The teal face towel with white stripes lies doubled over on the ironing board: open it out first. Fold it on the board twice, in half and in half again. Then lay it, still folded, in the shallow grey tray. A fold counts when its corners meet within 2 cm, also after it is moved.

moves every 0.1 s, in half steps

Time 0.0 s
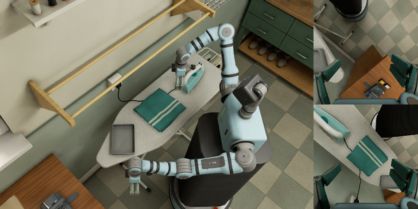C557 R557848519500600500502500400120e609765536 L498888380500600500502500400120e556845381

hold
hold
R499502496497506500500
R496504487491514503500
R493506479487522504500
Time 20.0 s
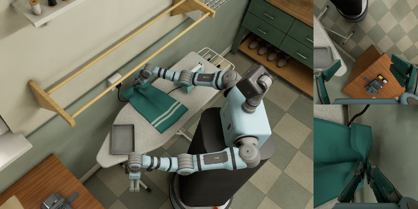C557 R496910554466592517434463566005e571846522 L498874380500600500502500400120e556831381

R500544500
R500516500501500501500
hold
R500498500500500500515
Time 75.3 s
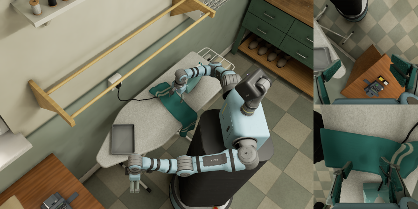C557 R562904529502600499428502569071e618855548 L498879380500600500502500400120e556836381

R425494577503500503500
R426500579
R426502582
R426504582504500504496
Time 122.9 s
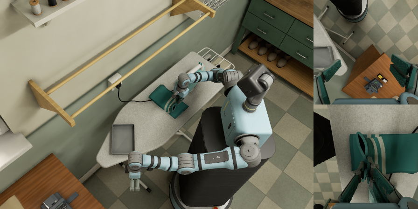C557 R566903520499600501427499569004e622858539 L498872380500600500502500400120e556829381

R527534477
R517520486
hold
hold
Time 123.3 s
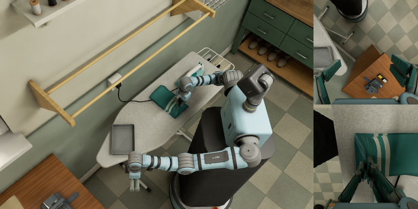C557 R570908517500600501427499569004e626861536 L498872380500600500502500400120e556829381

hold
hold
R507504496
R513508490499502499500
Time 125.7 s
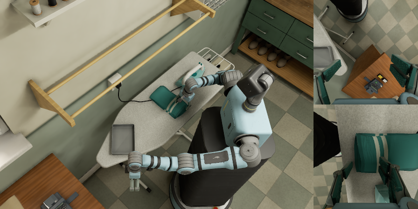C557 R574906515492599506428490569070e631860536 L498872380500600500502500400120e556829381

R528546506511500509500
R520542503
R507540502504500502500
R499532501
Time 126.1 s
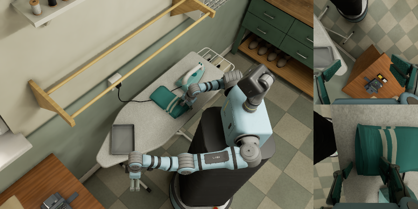C557 R577914516489599510429485568070e640864530 L498872380500600500502500400120e556829381

R499522501500500500494
R501508499501500501500
R504502496503500503491
R506498494503500503500
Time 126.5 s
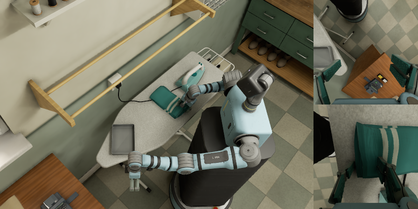C557 R577917516487598512429482568060e641865527 L498872380500600500502500400120e556829381

R507500493503500503494
R507500493
R507500493501500501500
R504500496501500501500
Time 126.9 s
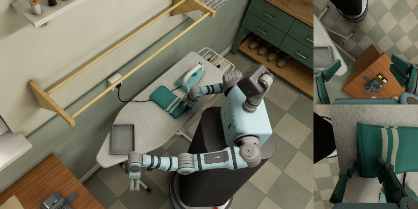C557 R578916515485598514429480568054e643866525 L498872380500600500502500400120e556829381

R503500497500500500507
R503490497497500497500
R503476497493500493507
R494466500485500484500
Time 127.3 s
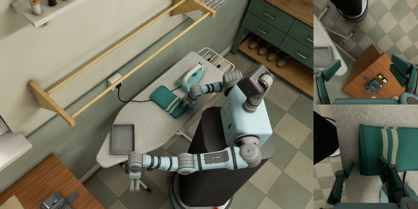C557 R578913514488599511429484568065e642865527 L498872380500600500502500400120e556829381

R484460507478500477500
R471458516481500480503
R460458522489500488505
R451460524
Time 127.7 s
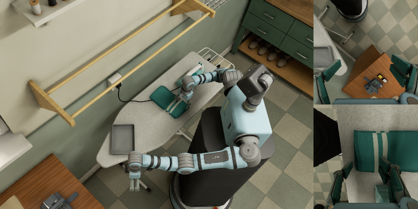C557 R572905518500600500428500569070e628858539 L498872380500600500502500400120e556829381

R453464523499500499500
R468476516
hold
hold
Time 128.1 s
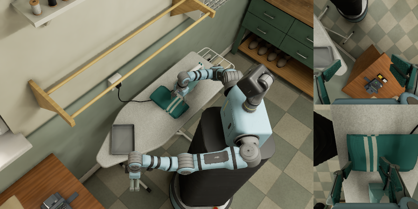C557 R566901520500600500428500569070e621856541 L498872380500600500502500400120e556829381

hold
hold
R490496507500470500500
R478490515500442500503
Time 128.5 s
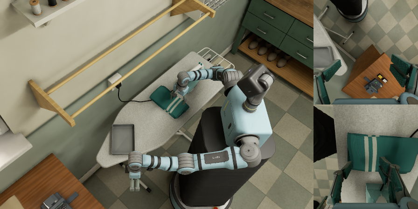C557 R565900521500600500419500559070e621856541 L498872380500600500502500400120e556829381

R471488519500428500500
R471488519501428501500
R473488521501426501500
R473486521501426501500
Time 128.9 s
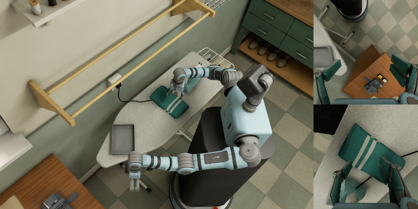C557 R559898526500600500401500510073e616855542 L498872380500600500502500400120e556829381

R474486519501428501500
R474488519501428501503
R474488519500428503500
R473488521500428506500
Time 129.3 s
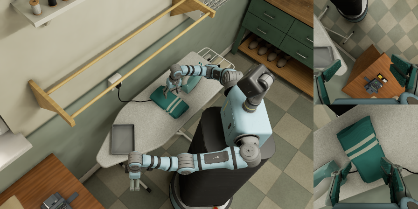C557 R554895530499600499409499459076e611854542 L498872380500600500502500400120e556829381

R473488523498426507500
R474488525498428507500
R475488523500428508500
R473488523500428508500
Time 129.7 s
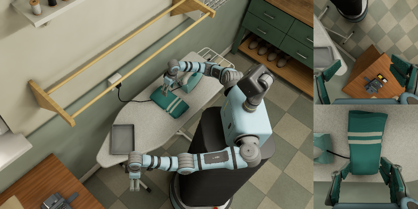C557 R548893535495600497441495419076e609850545 L498872380500600500502500400120e556829381

R473488523498428507500
R473488523498428507500
R474488522500428508500
R475490523501428510500
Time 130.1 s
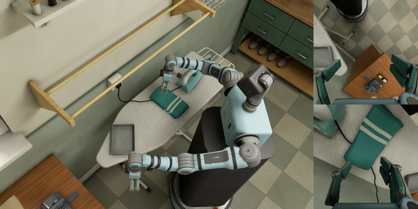C557 R542891539494599492490491401076e605848546 L498872380500600500502500400120e556829381

R475490523503428511500
R477490522501428513500
R477490522500428511500
R475490523500430511500
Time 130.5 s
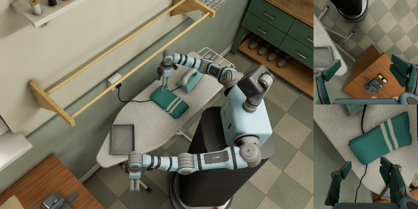C557 R538889544491599487541491409076e601846546 L498872380500600500502500400120e556829381

R475490523501430510500
R477490522501432510500
R486494514501456507500
hold
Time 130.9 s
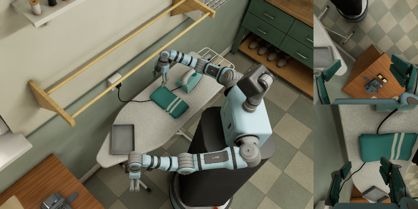C557 R534887548492598483572494431076e596844545 L498872380500600500502500400120e556829381

R500500500501498501500
R501500499
hold
hold
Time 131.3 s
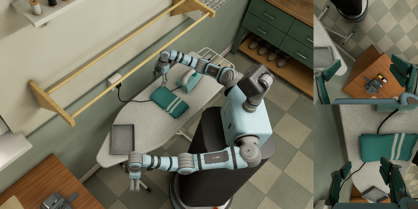C557 R534887548491598484573495431076e596844545 L498872380500600500502500400120e556829381

R500510500e500510500 L500510500e500510500
R500526500e500526500 L500526500e500526500
R500542500e500542500 L500542500e500542500
R500550500e500550500 L500550500e500550500
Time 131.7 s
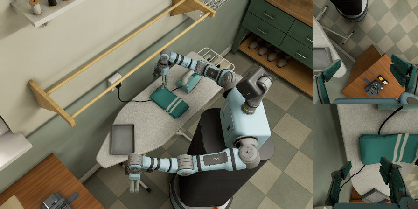C557 R534892548491598484572495431076e596849544 L498877380500600500502500400120e556833381

R500552500e500550500 L500552500e500550500
R500542500e500544500 L500544500e500546500
R500530500e499538501 L501530499e499538499
Re499522501 L501514499e499522499
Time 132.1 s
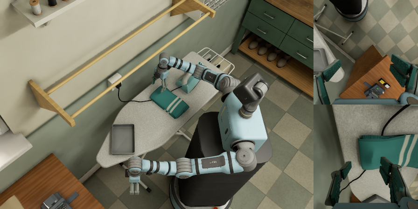C557 R534902548491598484572495431076e596858544 L498887380500600500502500400120e557843381

hold
L500496500
hold
hold
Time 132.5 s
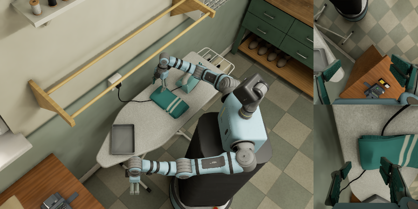C557 R534902548491598484572495431076e596859545 L498887380500600500502500400120e556844381

R497518503493500490500
R494532506485500481500
R491538505479500478500
R494538503479500478500
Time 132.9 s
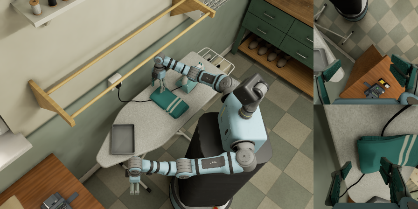C557 R533908549503596472571478433076e586858540 L498887380500600500502500400120e556844381

R499536499489500486500
R500534497
R501528501
R501518501501500499486
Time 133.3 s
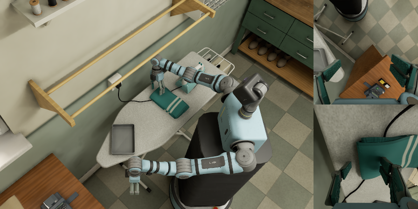C557 R533915549508595468570472434076e580856536 L498887380500600500502500400120e556844381

R503508500497500497500
R504500496496500496477
R504496496501500501500
R507492493510500507494
